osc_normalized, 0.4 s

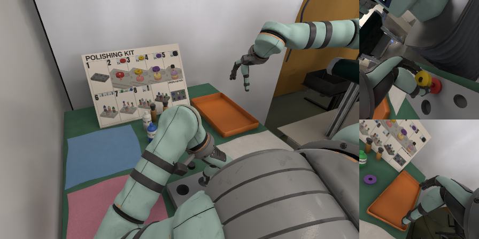R 576 -61 210, 0 0 -100, 100 0 0, 81, tips 13 -10 103, 18 89 104, 3 90 105. L 269 156 104, 0 -1 -100, 34 94 -1, 39, tips 12 -13 104, 18 -65 105, 3 -65 106. Base. Camera -11 349 532, 78 -25 -58, -30 -95 0

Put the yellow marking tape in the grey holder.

[0.000, 0.000, 0.000, 0.000, 0.000, 0.000, -1.00, 0.000, 0.000, 0.000, 0.000, 0.000, 0.000, 0.000, 0.000, 0.000, 0.004, 0.001, -0.012, 0.000, 0.000, 0.000, 0.39, 0.000, 0.000, 0.000, 0.000, 0.000, 0.000, 0.000, 0.000, 0.000, 0.000, 0.000, 0.000]
